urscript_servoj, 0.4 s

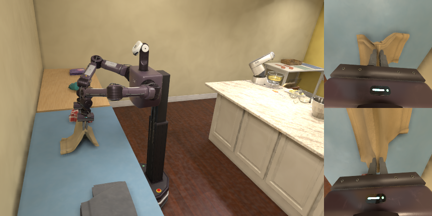R joints 108 32 -120 98 -65 6 66, 518 -150 967, 10 0 -99, 99 -2 10, 8. L joints 101 17 -111 89 -70 5 72, 519 48 966, 10 0 -99, 99 -1 10, 8. Torso joints 780. Base. Camera 722 1547 1846, -44 -79 -42, -89 45 8
servoj([1.8789, 0.5516, -2.0893, 1.7135, -1.1393, 0.1099, 1.1594]) # right
rq_move(236) # right
servoj([1.7680, 0.2936, -1.9395, 1.5518, -1.2283, 0.0919, 1.2516]) # left
rq_move(237) # left
set_torso([0.780])
set_base([0.000, 0.000, 0.0000])

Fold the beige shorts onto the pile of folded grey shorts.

servoj([1.9915, 0.5725, -2.0426, 1.7554, -1.2119, 0.1463, 1.1769]) # right
rq_move(245) # right
servoj([1.9370, 0.2942, -1.9705, 1.6099, -1.2223, 0.1769, 1.3028]) # left
rq_move(241) # left
set_base([0.000, 0.000, 0.0004])
